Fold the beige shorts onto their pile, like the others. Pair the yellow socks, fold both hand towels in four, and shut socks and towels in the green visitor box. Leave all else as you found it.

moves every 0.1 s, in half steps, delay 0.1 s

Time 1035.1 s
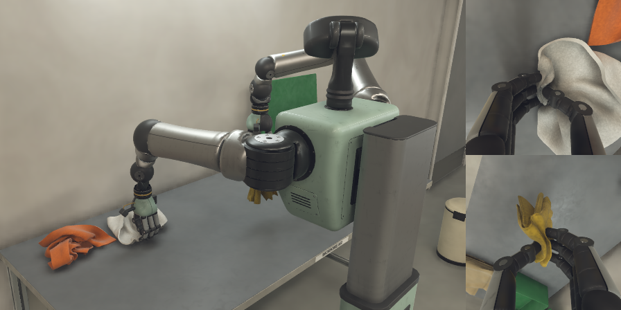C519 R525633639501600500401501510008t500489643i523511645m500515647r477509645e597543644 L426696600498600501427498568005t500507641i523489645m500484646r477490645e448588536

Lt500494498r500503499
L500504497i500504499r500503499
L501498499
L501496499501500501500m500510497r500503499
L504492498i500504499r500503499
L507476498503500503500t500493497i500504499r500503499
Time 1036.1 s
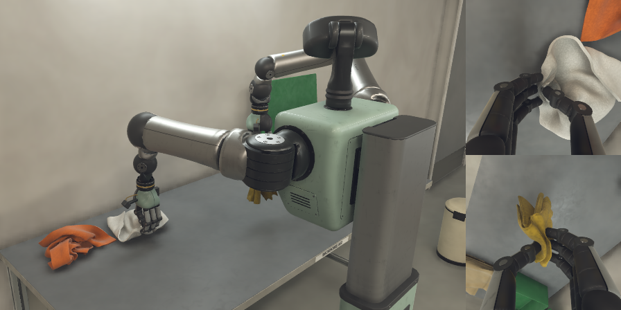C519 R525633639501600500401501510008t500489643i523511645m500515647r477509645e597543644 L429685600495600504427494568005t500508642i523491645m500485647r477493644e445581531

L517424499503502503500i500504499
L518418501504500504500m500511497
L517416499504500504500t500491496i500505498
L518412498504500504500r500502499
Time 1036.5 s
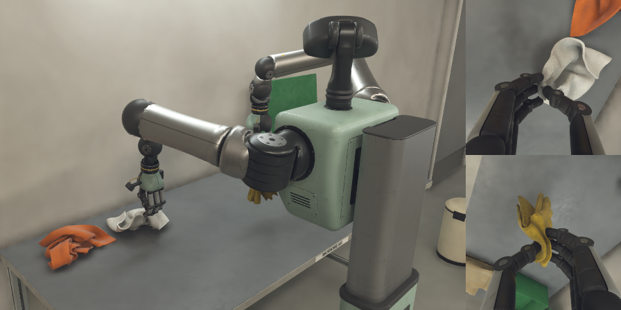C519 R525633639501600500401501510008t500489643i523511645m500515647r477509645e597543644 L432668601492599507428489569005t500508643i523491646m500485647r477495644e444570526

L518416498503500503500m500511496
L517418499503500503500e508454491
L516420498504500504500r500501500e508452488
L514424497504500504500
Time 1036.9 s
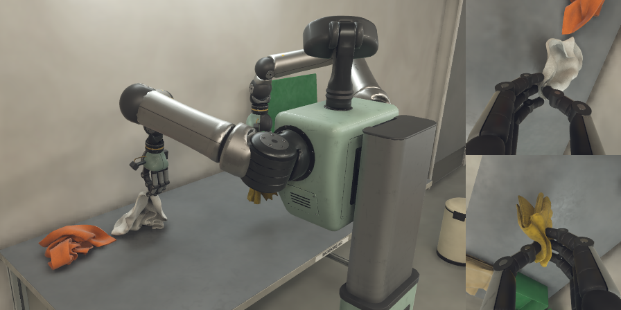C519 R525633639501600500401501510008t500489643i523511645m500515647r477509645e597543644 L435650601489599510428485568005t500507643i523492645m500485647r477496644e444560522

L513428495504500504500e511456488
L511434494506500505500e515450484
L508436494509500508500e512454478
L510436493509500508500
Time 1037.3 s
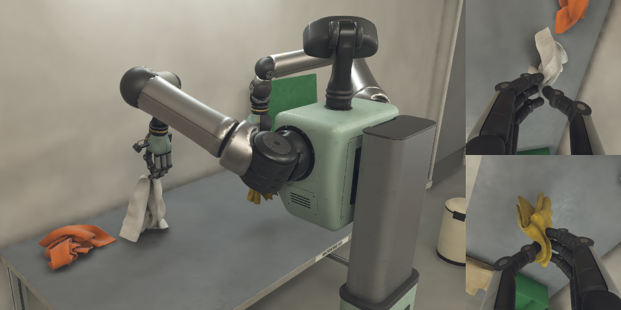C519 R525633639501600500401501510008t500489643i523511645m500515647r477509645e597543644 L438636601485598515429479567004t500507643i523492645m500485647r477496644e447550517

L510434493510500510500
L510434493512500511500
L511432494512500511500e512460473
L510430493512500511500t500491496e520450472
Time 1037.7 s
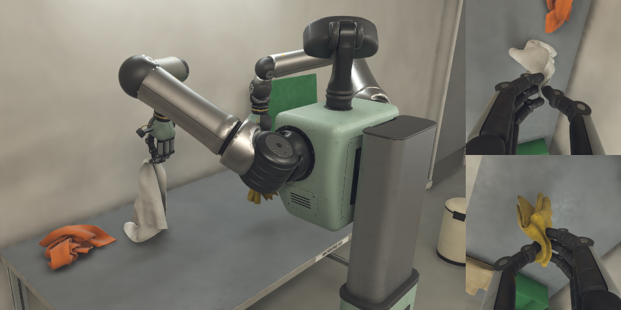C519 R525633639501600500401501510008t500489643i523511645m500515647r477509645e597543644 L439621600477595523431468565004t500507643i523492645m500485647r477496644e448542511

L511428491513500512500e520454470
L511428491515500514500
L510428493515500514500t500491496i500505499
L508430491513500512500r500501500
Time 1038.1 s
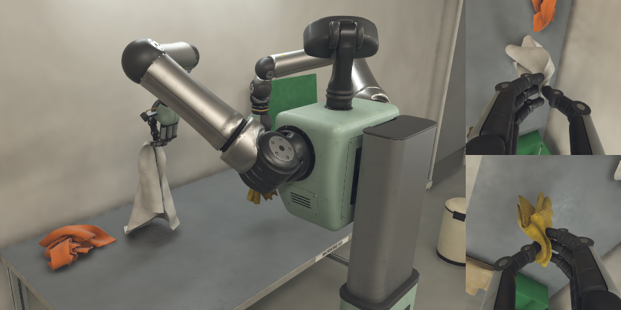C519 R525633639501600500401501510008t500489643i523511645m500515647r477509645e597543644 L441606599468589533435455561003t500506643i523493645m500485647r477496644e452533503

L508430491512500514500e522464471
L511432491513500515500i500504498m500512496e530456471
L513432493515500514500t500491495e527464471
L513434493515500514500
